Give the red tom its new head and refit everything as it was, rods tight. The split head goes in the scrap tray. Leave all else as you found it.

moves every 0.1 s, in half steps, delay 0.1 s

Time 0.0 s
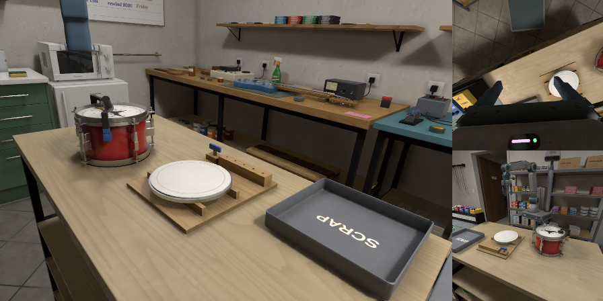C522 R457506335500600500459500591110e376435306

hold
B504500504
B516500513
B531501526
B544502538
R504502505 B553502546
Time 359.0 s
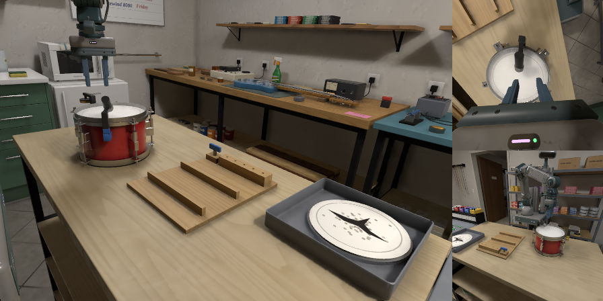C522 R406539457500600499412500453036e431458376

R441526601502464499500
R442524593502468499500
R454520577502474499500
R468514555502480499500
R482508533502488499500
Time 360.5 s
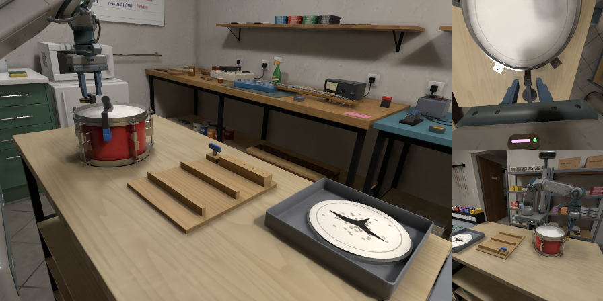C522 R387554486500600500434500425036e417484404

R500516500e508510503
hold
hold
R499500498
R499500498500500500464
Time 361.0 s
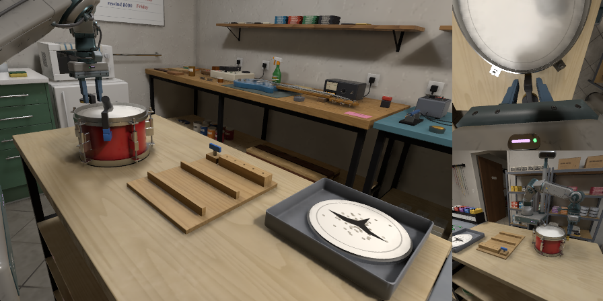C522 R388558486500600500434500425036e418486405

R500500500
hold
hold
R500498500
R500488500
R500476500
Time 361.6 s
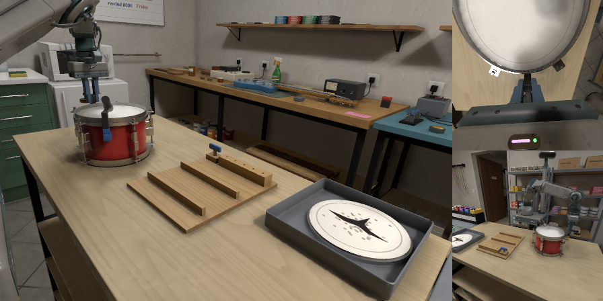C522 R387558486500600500434500425015e418486405

R500468500
R500474500500504500500
R500480500500532500500
R500484500500566500500
R500490500500590500500
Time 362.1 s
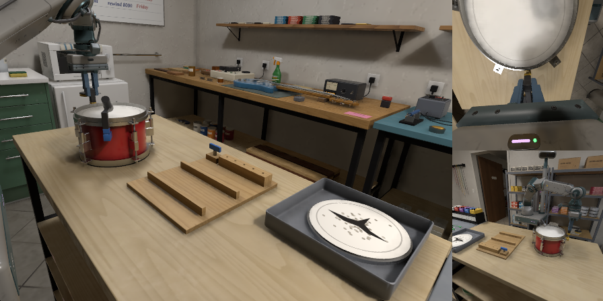C522 R387552486500600500427500432015e417483404

R502496499500604500500
R499498498501612502500e489486494
R499500498503614501500
R500498500502612499500
R500498500500612500500
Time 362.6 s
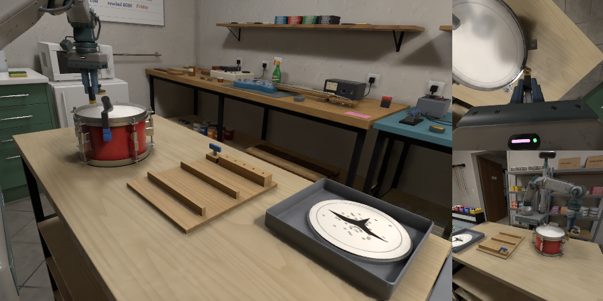C522 R387551486500600500402500521015e412480403

R500500500501612502500e486492498
R500498500501614502500
R502498499500614500500
R500498500500612500500
R500500500502612499500
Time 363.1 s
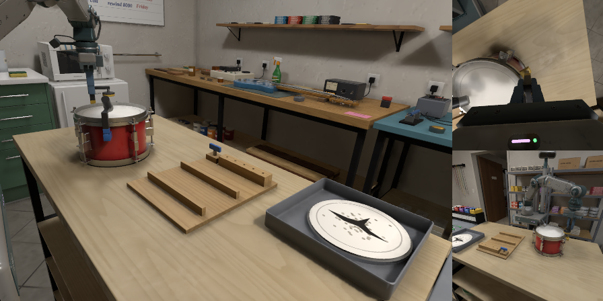C522 R387551486500600500471500596015e407477402

R500498500502610499500e483492497
R499498498500600500500
R502500499500582500500
R500500500500548500500
hold
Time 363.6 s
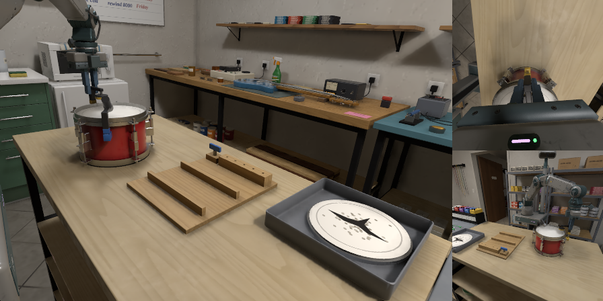C522 R388551486500600500560500580015e402475401

hold
hold
R502512499
R501524497500498500500
R502526499
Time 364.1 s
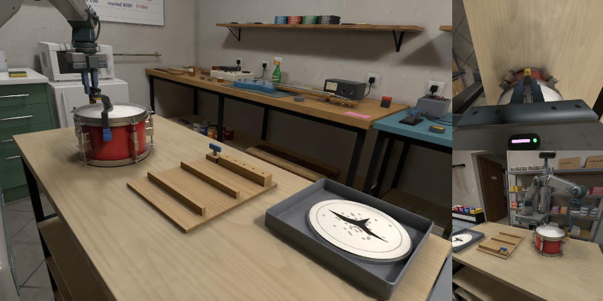C522 R387552486500600500566500575015e401475401

R500522500
R499520498
R500520500
R500510500
R500504500
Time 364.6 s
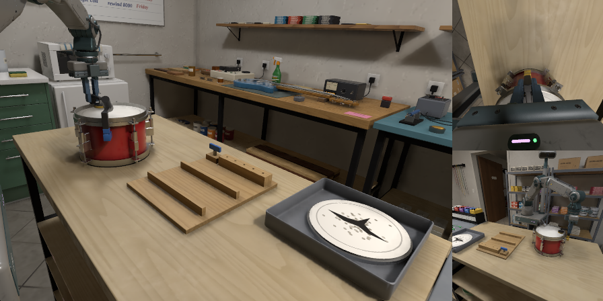C522 R387558486500600500565500576015e402477402

hold
hold
R500502500
R500500500
R500498500
R500496500
hold
hold
R500496500500500500521
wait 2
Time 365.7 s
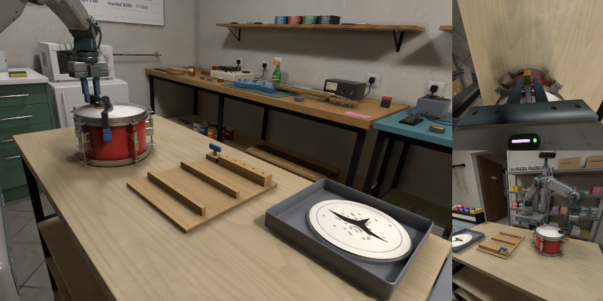C522 R387558486500600500565500576036e402477402

hold
R500488500
R499466498
R500438496
R500416491
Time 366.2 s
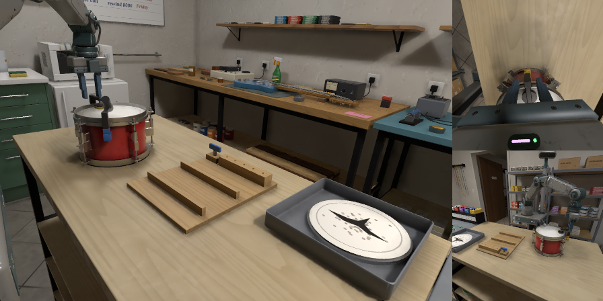C522 R387553486500600500565500576036e401476402

R501410473
R499416445
R498428421e512420428
R497440409e512418417
R498456417e506432424
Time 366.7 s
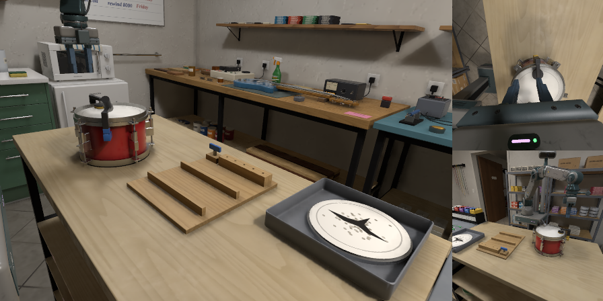C522 R387531473500600500565500576036e402461390

R499468436e501454442
R500482462
R499494485
hold
hold
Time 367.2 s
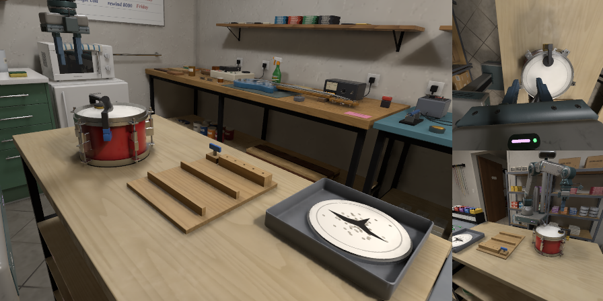C522 R387525461500600500565500576036e403450376

hold
hold
hold
hold
hold
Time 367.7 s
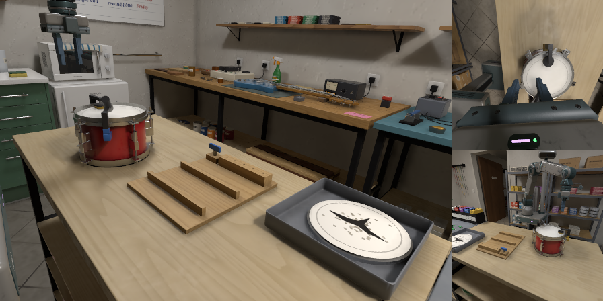C522 R387525461500600500565500576036e403450376

hold
hold
hold
hold
hold
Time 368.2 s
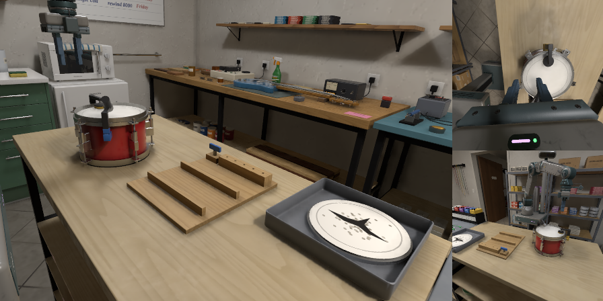C522 R387525461500600500565500576036e403450377

done
